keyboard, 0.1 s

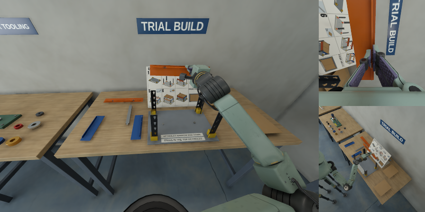R 157 179 548, -8 4 100, 5 -100 5, 2. Base. Head -4 38. Camera 507, 0 61 79, 100 0 0

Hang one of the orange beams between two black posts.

> d2 f20 s1 x2
